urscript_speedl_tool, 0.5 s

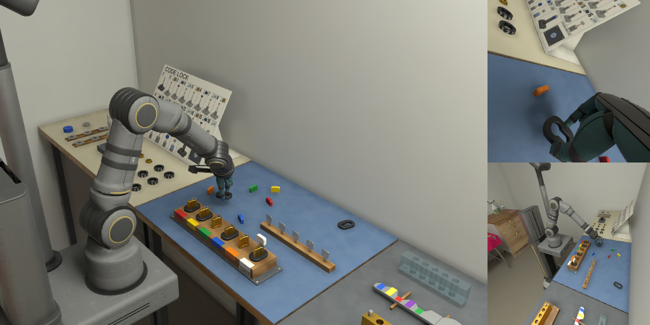R -54 781 1277, 0 100 0, 27 0 96, 17, tips 13 19 104, 12 59 105, 6 36 55. Base. Camera 823, 0 47 88, 100 -1 0

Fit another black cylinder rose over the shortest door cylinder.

speedl(in_tool([-0.012, -0.054, -0.033, 0.00, 0.00, 0.68]), a=5)
rq_move(249)
set_thumb([0.000, 0.000, 0.000])
set_index([0.000, 0.000, 0.000])
set_middle([0.000, 0.002, -0.004])
set_base([0.000, 0.000, 0.000])
